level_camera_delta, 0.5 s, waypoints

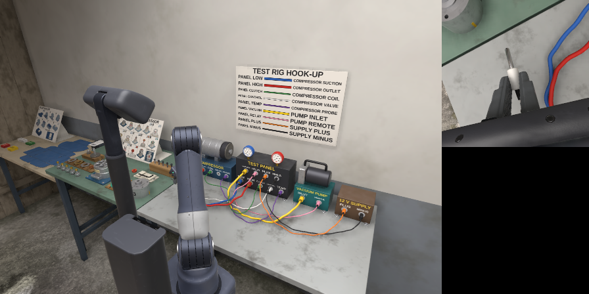R -244 709 1174, -37 87 34, 68 0 74, 13. Base. Camera 1643, -1 41 91, 100 3 0

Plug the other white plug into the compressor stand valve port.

R582512547501567500487 B500500500
